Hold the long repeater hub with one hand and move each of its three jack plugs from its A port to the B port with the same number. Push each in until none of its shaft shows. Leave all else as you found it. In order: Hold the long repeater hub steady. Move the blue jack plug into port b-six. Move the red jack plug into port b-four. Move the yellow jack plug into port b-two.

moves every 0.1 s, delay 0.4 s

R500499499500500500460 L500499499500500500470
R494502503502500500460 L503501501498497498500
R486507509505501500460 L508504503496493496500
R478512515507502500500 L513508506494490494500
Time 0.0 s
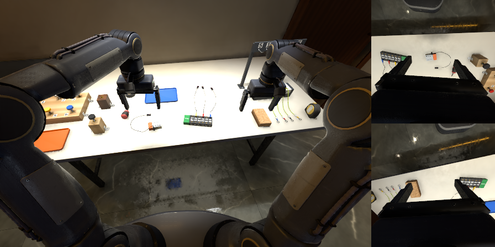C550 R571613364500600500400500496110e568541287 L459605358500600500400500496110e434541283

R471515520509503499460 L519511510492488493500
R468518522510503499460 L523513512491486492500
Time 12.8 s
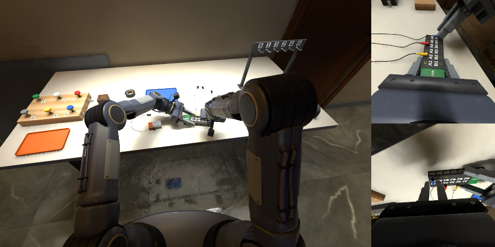C550 R531650383505587550401500510018e538546298 L511657389586550491489500401055e439589329

R490510513
R496512506
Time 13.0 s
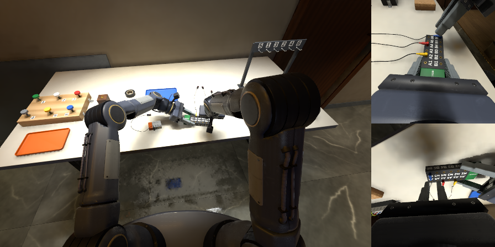C550 R529647386505587550401500510018e538546298 L511657389586550491489500401055e439589329

R499510500
R500508499
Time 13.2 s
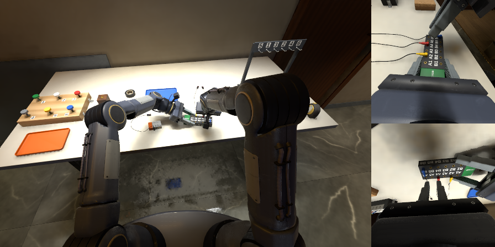C550 R526647390505587550401500510018e536548301 L511657389586550491489500401055e439589329

R500505500
hold
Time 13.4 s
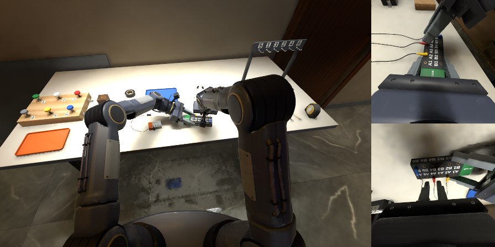C550 R524649393506587549401500511018e534551304 L511657389586550491489500401055e440589329

hold
R500500499500500500482
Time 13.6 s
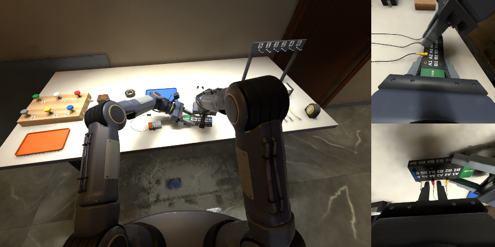C550 R523652394505587550401500511018e533552305 L511657389586550491489500401055e439589329

hold
hold
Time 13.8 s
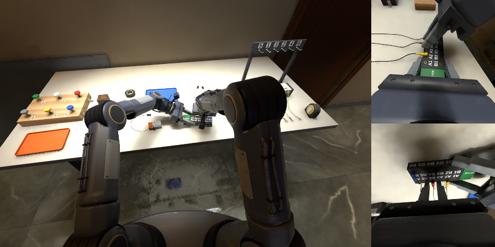C550 R523653394505587550401500511018e532552305 L511657389586550491489500401055e439589329

hold
hold
hold
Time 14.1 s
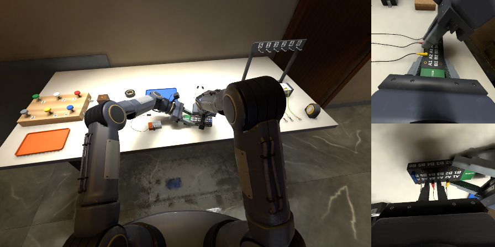C550 R523653394505587550401500511018e532552305 L511657389586550491489500401055e439589329

hold
hold
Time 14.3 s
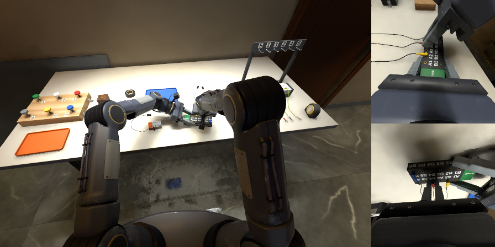C550 R523653394505587550401500511007e532552305 L511657389586550491489500401055e439589329

R500496499
R500493499
R500489499
R500487499
R500487499
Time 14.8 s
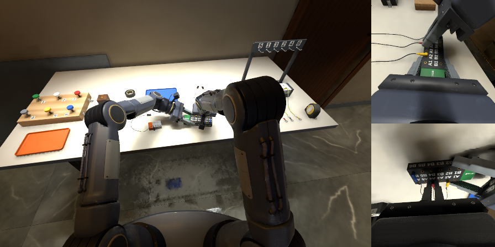C550 R523653394505587550401500511007e532552305 L511657389586550491489500401055e439589329

R500491497
R500495493
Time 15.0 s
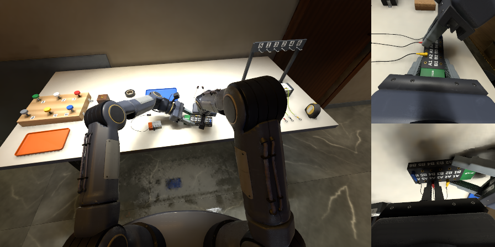C550 R523652393505587549401500511007e533552305 L511657388586550491489500401055e439589329

R499497488
R498499484
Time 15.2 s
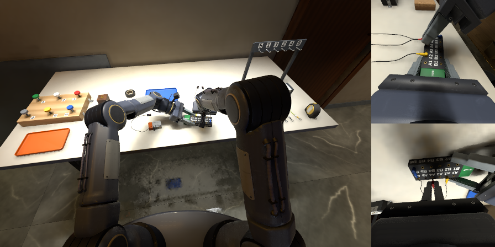C550 R523649394505587550401500511007e533551304 L511657389586550491489500401055e439589329

R498500482
R499503485
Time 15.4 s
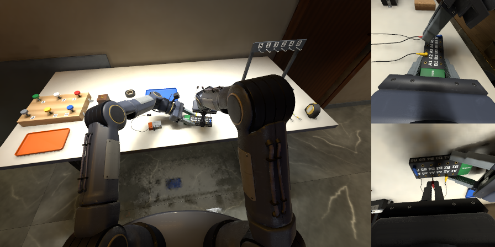C550 R523648393505587550401500510007e534550303 L511657389586550491489500401055e439589329

R499503489
R500502494
